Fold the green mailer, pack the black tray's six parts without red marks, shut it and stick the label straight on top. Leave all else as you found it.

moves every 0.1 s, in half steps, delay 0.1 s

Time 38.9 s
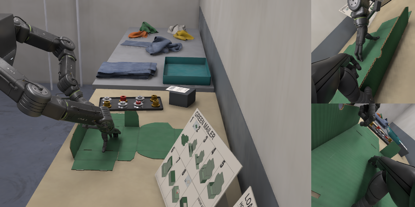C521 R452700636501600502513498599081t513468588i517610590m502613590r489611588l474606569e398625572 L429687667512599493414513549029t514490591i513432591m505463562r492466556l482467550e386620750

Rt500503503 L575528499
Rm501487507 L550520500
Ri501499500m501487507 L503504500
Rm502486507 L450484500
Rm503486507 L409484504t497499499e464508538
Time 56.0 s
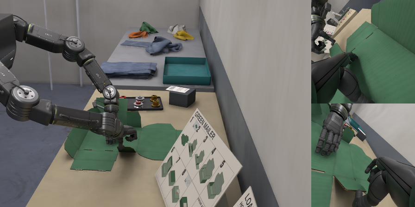C521 R475685610516596523553473580028t513512590i513568591m506536562r492534556l483533550e393623560 L451701654501600499492501600081t513532588i518390590m503387589r490389587l474396571e405614714

Lm499514509
Li499502501
R503502503 Lm500515509
R502496493t501500500 Lt500497503
R502504480e496496493 Lm500516509
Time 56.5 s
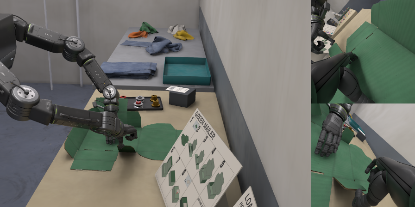C521 R475684610515596523553472580027t514512590i513568591m506536562r492534556l483533550e393623560 L451700654501600499492502600081t513532588i517390590m503387589r490389587l474396571e405614715

R502536462t500499500e496514508
R501570455498500501500t499498500e502528530 Lm499517509
R501584470491500505500
R502576493483500511500t499499500 Lm499518510
R503548516479500512500
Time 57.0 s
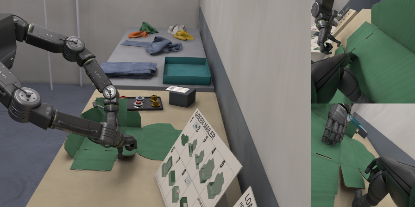C521 R475695604513597520553476581029t513511590i513568591m506536562r492534556l483533550e394627566 L451700654501600498492502600081t513532588i517390590m503387590r490389587l474396571e405614715

R506522526481500511500 Lt499496504m499519510
R503498526 Li500502500
R504482523
R502476524 Li500501500m499520509
R503470529 Lm499520510
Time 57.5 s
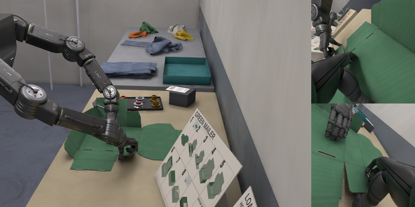C521 R475696608508599512554486583029t513511590i513568591m506536562r492534556l483533550e396625568 L451700654501600498492502600081t513532588i517391589m504387590r490389587l474396571e405614715

R505460540 Lm499521510
R504450551 Li500500501
R505450561 Lt499496505m499521510
R505456569 Lm499522510
R506470576e522476520 Lt499495505i501500500
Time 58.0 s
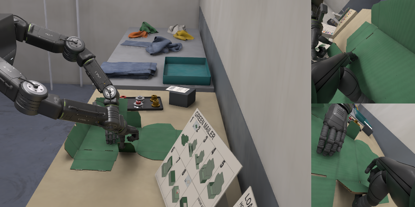C521 R476687618509599511554486583029t513511591i513568591m506536562r492534556l483533550e399620566 L451700654501600498492502600081t513532589i517391590m503387590r490389587l474396571e405614714

R507484580e526484533
R506502581e525494545 Li501499500m499523510
R506518579
R505536571 Lm499524510
R504548564
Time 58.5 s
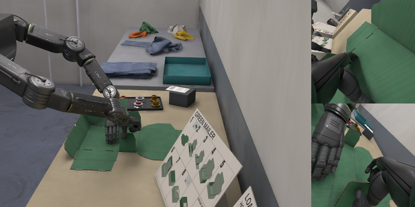C521 R476687634508599512554486583029t513511591i513568591m506536562r492534556l483533550e403619575 L451700654501600498492502600081t513532588i518390590m504388590r490389587l474396571e405614715

R504562551
R504564539 Lt499494505m499525510
R502548524
R501516504
R501466473 Li500501500m499526510
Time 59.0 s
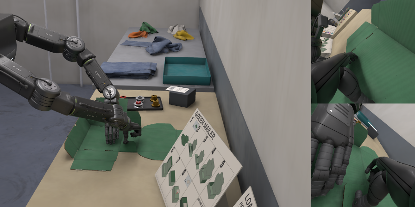C521 R477696641508599512554486583029t513511590i513568591m506536562r492534556l483533550e403625587 L451700654501600498492502600081t513532588i518390590m503388590r490389587l474396571e405614714

R499424449500502500500e502446409
R497390440500504500500e501424389 Lm499527510
R483384439501510502500e494410385 Li499500500
R455412431501520502500
R423448421500530503500
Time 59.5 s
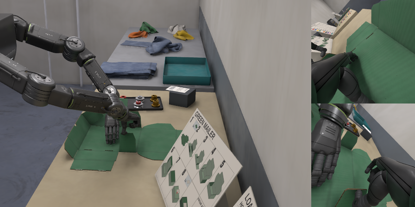C521 R475678630510599511558486580029t513511590i513568591m506536562r492534556l483533550e403611566 L451700654501600498492502600081t513532588i518390589m503388590r490389587l474396571e405614714

R395480416503534503500 Lt498493506
R376494424504534502500
R364502444506530500500
R358502462506526498500
R357502476505524496500
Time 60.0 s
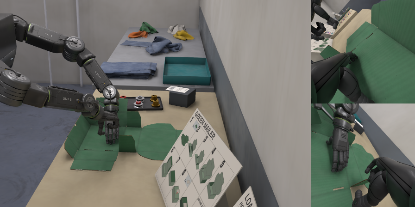C521 R450676616512599510574484565029t513511590i513568591m506536562r492534556l483533550e386607543 L451700654502600498492502600081t513532588i517390589m503388590r490389587l474396571e405614714

R355500483506520495500
R355502489506518495500
R356510493506516495500 Li501500500
R361532499503514497500 Lt499493506
R386556504502510499500e443528488
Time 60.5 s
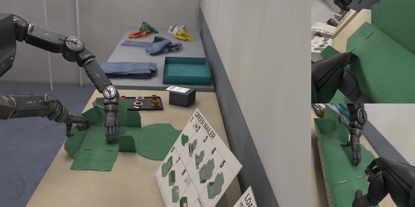C521 R421677613518598511581479554029t513511590i513568591m506536562r492534556l483533550e365613532 L451700654502600498492502600081t512532588i518390589m503388590r490389587l474396571e405614714

R444582502e475540508 Lm500527510
R502588499e503540519
R537560495
R551518496498494501500 Lt500493506
R562480505498484501500
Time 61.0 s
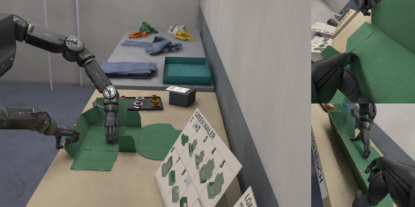C521 R418690613518598511582479553029t513511590i513568591m506536562r492534556l483533550e363619534 L451700654502600498492502600081t512532588i518390589m503388590r490389587l474396571e405614715

R569460520497474503500
R571452544498468504500 Lm500527510
R564456567498466504500
R547468586497464503500
R526484599495464504500 Lt500492506
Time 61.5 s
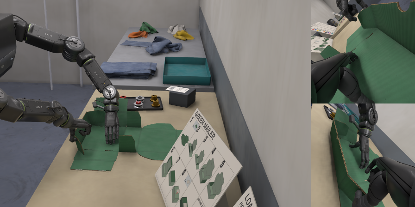C521 R430682621513598513570481569029t513510591i513568591m506536562r492534556l483533550e377613539 L451700654502600498492502600081t512532588i518390589m503388590r490389587l474396571e405614715

R501502607495464504500
R478516602495464504500e568504563
R457530589497466503500e549514555 Lm500527510
R449536569497472503500 Lt500492507
R461530543
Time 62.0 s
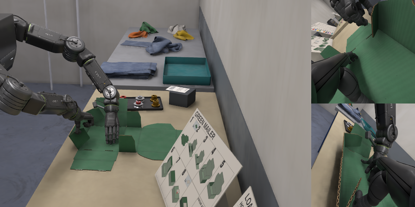C521 R425685640508599513551485584029t513511591i513568591m506536562r492534556l483533550e390615550 L451700654502600498492502600081t513532588i518390589m504388590r490389587l474396571e405614714

R489514515498494501500
R536492480500508500500 Lt499492507
R568472450502520499500
R578460422503530497500
R565454401502534499500
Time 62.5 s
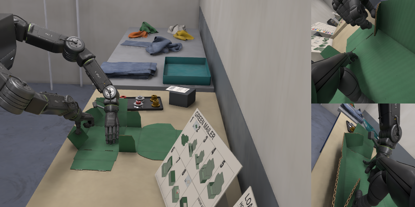C521 R431684636509599512556485581029t513511590i513568591m506536562r492534556l483533550e390612549 L451700654501600498492502600081t513532588i518390589m503388590r490389587l474396571e405614714

R542454389500534500500
R520460384497532503500
R496482383497536503500
R477508383498538501500
R463540388498540501500
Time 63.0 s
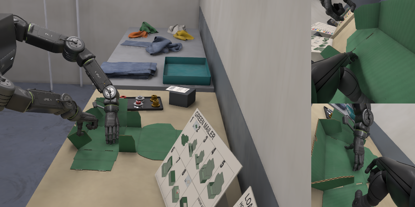C521 R434677613511599509574485565029t513511590i513568591m506536562r492534556l483533550e376606536 L451700654502600498492502600081t513532588i518390589m503388590r490389587l474396571e405614714

R457562393500536500500
R455576397498534501500e427510470 Lt500491506
R458572410498530501500
R471552438498520501500 Lt500491507
hold
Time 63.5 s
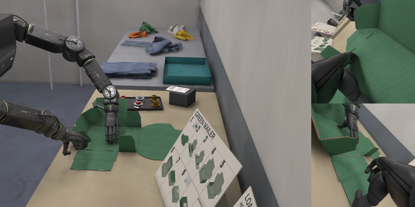C521 R425690592513599506587485546029t513511590i513568591m506536562r492534556l483533550e362609529 L451700654502600498492502600081t513532588i518390589m503388590r490389587l474396571e405614715

R495510491500504500500
R502504499
hold
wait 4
R507502505
R510504505
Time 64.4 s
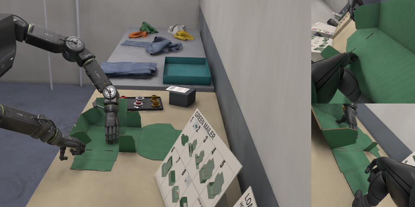C521 R425691591513599506588485545029t513511590i513568591m506536562r492534556l483533550e361609529 L451700654502600498492502600081t513532588i518390589m503388590r490389587l474396571e405614715

hold
hold
hold
hold
R503524503
R504544502
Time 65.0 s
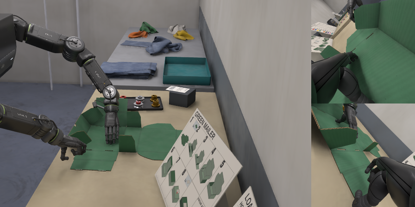C521 R425692591513599506588485545029t513511590i513568591m506536562r492534556l483533550e362610530 L451700654502600498492502600081t513532588i518390589m503388590r490389587l474396571e405614715

R505550503
R508540501
R511524501
R514512501 Lt500490507
R517504501 Lm500526510
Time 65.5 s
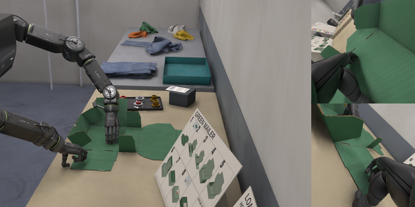C521 R426699591513599507588485545029t513511590i513568591m506536562r492534556l483533550e363614532 L451700654502600498492502600081t513532588i518390589m503388590r490389587l474396571e405614715

R521502500 Lt500490508
R518502500
hold
R511502501t498501500
R510500502502500499500
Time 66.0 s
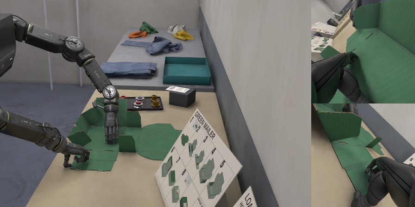C521 R428699591513599506588486545031t515509591i513568591m506536562r492534556l483533550e364614532 L451700654502600498491502600081t512532588i518390589m502388590r490389587l474396571e405614714

R507494502505500488500t497503499 Lt501490508m501526510
R504486502512500477500t496503499
R501476502517500467500t496504499 Lt501490508m502526510
R501466502519500463500 Lt501490508
R502450506516500466500t497504498
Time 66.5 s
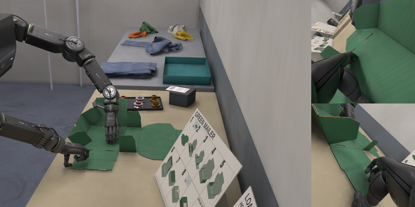C521 R429696591525596513586472543031t513509591i513568591m506536562r492534556l483533550e356618531 L451700654502600498491502600081t512532588i518390589m502388590r490389587l474396571e405614714

R504434515512500471500t497504498e460496489
R509410532t497504498
R514392551505500490500
R516388575t498504498
R515398586 Lm504526510
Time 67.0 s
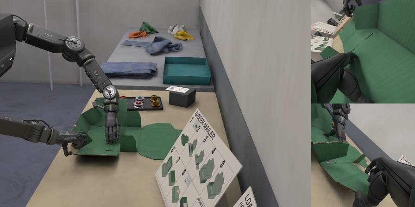C521 R429680596539590519581456540029t512511591i513568591m506536562r492534556l483533550e353613529 L452700654502600498491502600081t512532588i518390589m501388590r490389587l474396571e405614714

R508432569t501500500
R502464540500498500500t502497501
hold
Lm504526510
Rt501499500
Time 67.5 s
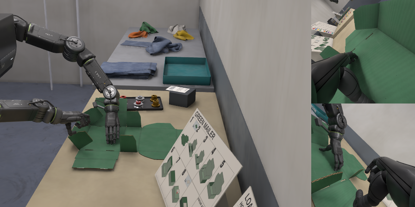C521 R431669607540590520580456540029t512511590i513568591m506536562r492534556l483533550e357613530 L452700654502600498491502600081t513532588i518390589m502388590r490389587l474396571e405614714

hold
R501516492497500505500
R497542469491498518500
R494566450486498527500 Lt500489507
R493580438483498533500 Lm504526510
R491588437481498534500
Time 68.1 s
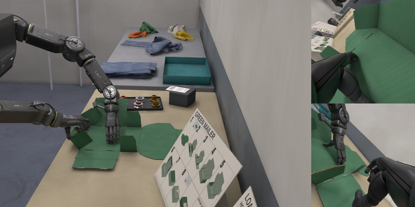C521 R429676601531594516583466543029t513511590i513568591m506536562r492534556l483533550e357611529 L452700654502600498491502600081t513532588i518390589m502388590r490389587l474396571e405614714

R492592441483498533500 Lt500489508m505526510
R495592454487498524500
R499586474
R502570490495500507500
R504552499
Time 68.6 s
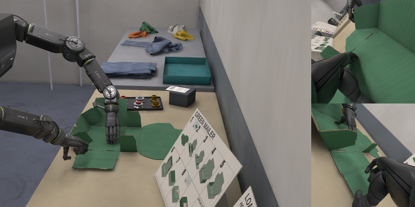C521 R428694591514599507587484547029t513511590i513568591m506536562r492534556l483533550e360614531 L452700654502600498490502600081t513532588i518390589m503388590r490389587l474396571e405614715

R507532502
R510516502
R514506501 Lt499489508
R520502502
R520502502
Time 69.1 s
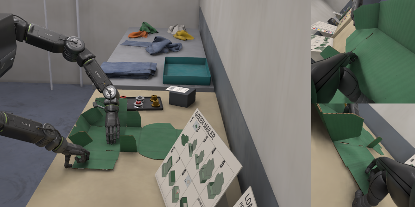C521 R429699591513599506587485546029t513511590i513568591m506536562r492534556l483533550e362617533 L452700654502600498490502600081t513532588i518390589m503388590r490389587l474396571e405614714

R516502500
Lt499489508
R510502502t497502500 Lt500489509
R507496502503500495500 Lt500489509
R507490502510500481500
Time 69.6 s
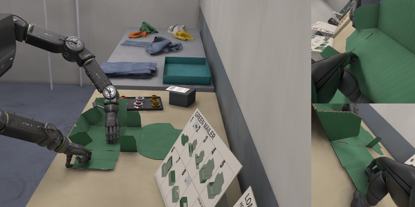C521 R430699591513599506588486546031t515509591i513568591m506536562r492534556l483533550e362617533 L452700654502600498490502599081t512532588i518390589m503388590r490389587l474396571e405614714

R504480502515500471500t496503499 Lm506525510
R503472503520498465500t496504498e429534497
R503458503519498466500t495504498
R504444507515498469500t495504498
R507422520512500477500
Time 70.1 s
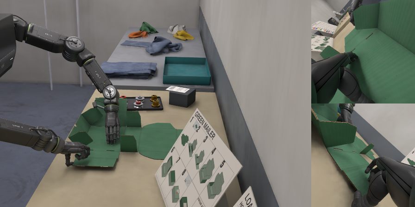C521 R430693591532593517582464544030t513510591i513568591m506536562r492534556l483533550e350622532 L452700654502600498490502599081t513532589i518390589m503388590r490389587l474396571e405614714

R511400538t496504499
R515388561
R514390582500500497500
R512412579 Lm508525510
R509446555 Lt500488508
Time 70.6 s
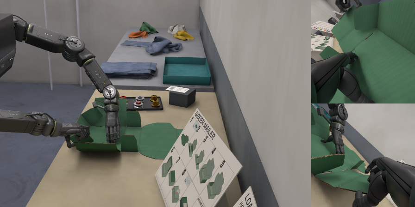C521 R431673601539590520580456541030t512510591i513568591m506536562r492534556l483533550e353616530 L452700654502600498489502599081t513532589i518390589m502388590r490389587l474396571e405614714

hold
R502492512t501501499
hold
Rt503499500
hold
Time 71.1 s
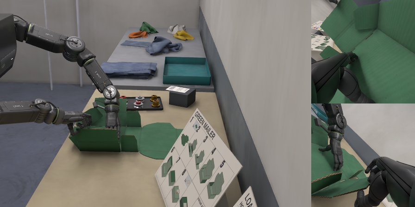C521 R432669606539590521579456542027t510513590i513568591m506536562r492534556l483533550e355616530 L452700654502600498489502599081t514532588i518390589m503388590r490389587l474396571e405614715

Rt503498500 Lt498488509
R498500501t503498500m499500501
R497500503t503498500 Lm508525511
Rt503498500 Lt498488509
hold
Rt503499500
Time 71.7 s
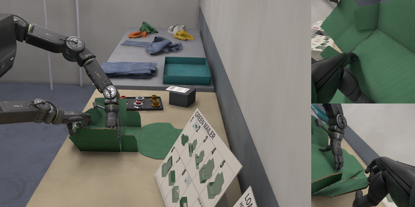C521 R432669606539590521579456542029t513511591i513568591m505537563r492534556l483533550e355616530 L452700654502600498489502599081t513532588i518390589m503388590r490389587l474396571e405614715

Lt497488509
hold
R498500501 Lm508526510
R485502497498498504500m501500499
R472502500495496507500
R481486527494492508500t499500500
R503470553492486506500t498500500
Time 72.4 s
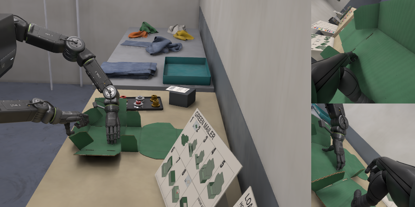C521 R428668607537591520579458544030t515510591i513568591m506537562r492534556l483533550e354614529 L452700654502600498489502599081t513532588i518390589m503388590r490389587l474396571e405613715

R532472557491474508500
R557486543485464510500
R572500526483458511500
R578504518483456511500
R578506515483456511500 Lm508527509
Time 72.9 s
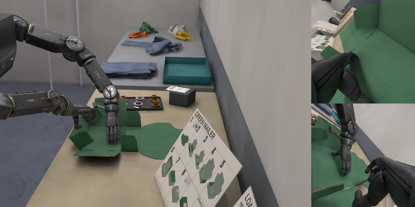C521 R438666615526595518569469565030t513510591i513568591m506537562r492534556l483533550e369612534 L452700654502600498489502599081t513532588i518390589m503388590r490389587l474396571e405613715

R580506514483456511500
R581504513483456511500
R584502513482456510500
R583502514482456510500
R578504518485456510500
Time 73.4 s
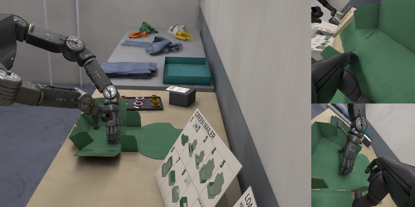C521 R454668617513598512547484587030t513510591i513568591m506537562r492534556l483533550e388603544 L452700654502600498489502599081t513532588i518390589m504389590r490389587l474396571e405613715

R575506521485454510500
R575508521483454511500
R575508521483454511500
R571508519485458510500 Lt497487508m507527509
R551506514488470507500
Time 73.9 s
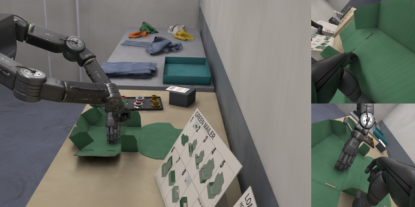C521 R469670620502600503518496598030t513510591i513568591m506537562r492534556l483533550e403607564 L452700654502600498489502599081t513532588i518390589m504389590r490389587l474396571e405613715

hold
R510502502496494501500 Lt496487509m507527510
hold
hold
hold
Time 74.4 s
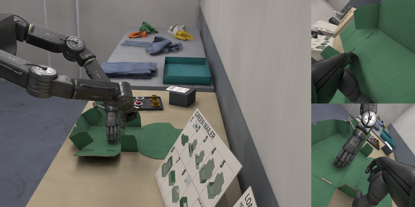C521 R472670620500600500511500599030t513510591i513568591m506537562r492534556l483533550e406608572 L452700654502600498489502599081t513531588i518390589m504389590r490389587l474396571e405613715

Rt500500501i500501502m500500501
Rt501497506i500505508m499501510r500499504l500500501
Rt502490512i501513513m498510528r499501521l501498512
Rt499483511i503516510m498533539r498523542l499508531 Lm506527510
Rt500483506i504512505m499550531r498548541l495535538
Rm500536515r499548524l493555522
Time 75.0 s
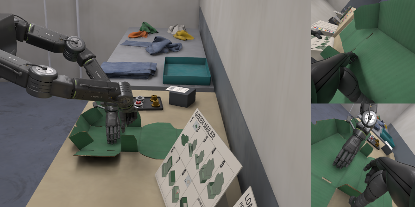C521 R472670620500600500511500599070t513494604i516586604m503566603r490553598l481541582e406608572 L452700654502600498489502599081t513531588i518390589m504389590r490389587l474396571e405613715

Rt499497500i502503500m500520501r500532505l493546504
Rt499499500m500510499r500515498l499521496
Rr500509498l501505498
Rm500504500l501502499
R500508503t500505501i500495501m500491500r500495500l500499501
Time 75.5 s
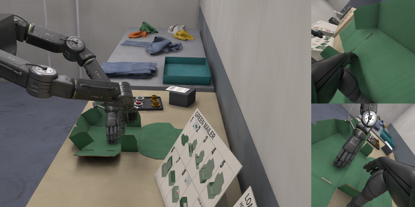C521 R472670620500600500511500599081t513490603i518589604m503590605r490589602l477586587e406608572 L452700654502600498489502599081t513531588i518390589m503389590r490389587l474396571e405613715

R500522503t500511501i500489501m500488500r500488500l500494503
R500536503t500513501i500489500m500488500r500488500l500492504e503512516
R501546502t500512500i500493499m500488500r500489500l500491504 Lt497488510
R501548502t500511500i500492499m500488500r500489500l500490502
R501548502t500511500i500488500m500488500r500489500l500489501
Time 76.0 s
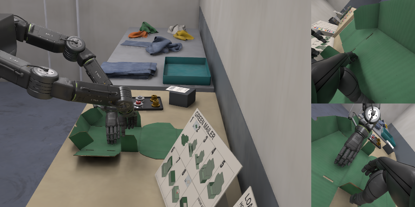C521 R472677621500600500511500599053t513506605i517574605m503571605r490572602l477574592e406610574 L452700654502600498489502599081t513532589i518390589m503389590r490389587l474396571e405613715

R500548503t500511500i500488500m500495500r500490500l500489500
R500548503t500504500i500495500m500495500r500495500l500496500 Lt496487509
R500540503t500503500i500496500r500497500l500497500
Rm500499500
Rt500511498i500493499m500497499
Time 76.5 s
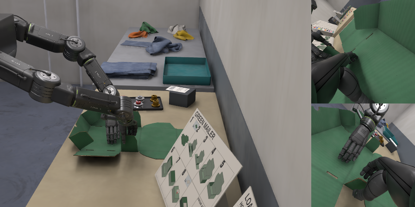C521 R472685621500600500511500599034t513515605i517562605m503563605r490563602l476564592e406615579 L452700654502600498489502599081t513531589i518390589m503389590r490389587l474396571e405613715

Rt500502500i500499500m500499500r500499500
hold
hold
Lt497487508
hold
R503502500
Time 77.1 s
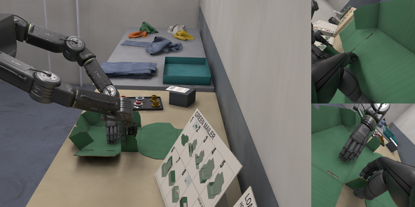C521 R472685621500600500511500599031t513518605i517561605m503562605r490562602l476564592e406615579 L452700654502600498489502599081t512531588i518390589m503389590r490389587l474396571e405613715

R502502499 Lt497487509
hold
hold
hold
Rt500503500i500497500m500497500r500497500l500497500
Rt500505500i500495500m500495500r500494500l500495500
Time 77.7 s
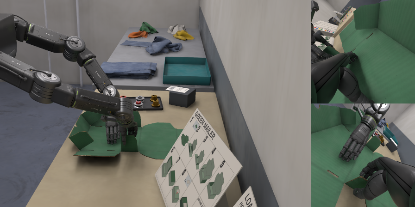C521 R472686621500600500511500599030t513518605i517560605m503561605r490561602l476563592e406615580 L452700654502600498489502599081t512531588i518390589m503389590r490389587l474396571e405613715

Rt500505500i500495500m500495500l500495500
Rt500505500i500495500m500495500r500494500l501495500
Rt500505500i500495500m500495500r500494500l501495500
Rt500504500i500495500m500495500r500494500l500495500
Rt500505500i500494500m500495500r500494500l500495500
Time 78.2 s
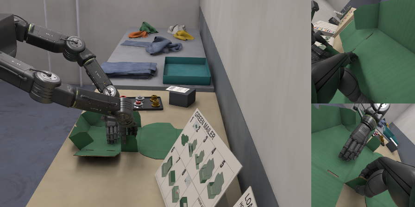C521 R472686620500600500511500599014t513526605i517552605m504553605r490552603l477555592e406615580 L452700654502600498489502599081t512531588i518390589m503389590r490389587l474396571e405613715

Rt500505500i500494500m500495500r500494500l500495500 Lt497487510
Rt500505500i500494500m500495500r500494500l500494500
Rt500506500i500494500m500495500r500494500l500494500
Ri500495500m500495500l500494500
Rt500502499r500498499l500495500
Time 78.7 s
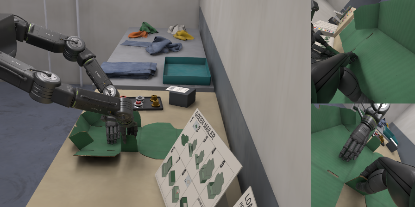C521 R472685620500600500511500599002t513531606i518544606m504545606r489545604l476546592e406615580 L452700654502600498489502599081t512532589i518390589m503389590r490389587l474396571e405613715

Rt501510496i500495498m500499499r500496498l500495500
Rt502519492i499492496m500498498r500496498l501497499 Lt498487509
Rt503526489i499490495m500496497
R501500502500498500500i499492496l501498499
Rt503525489l501499500 Lm506526510
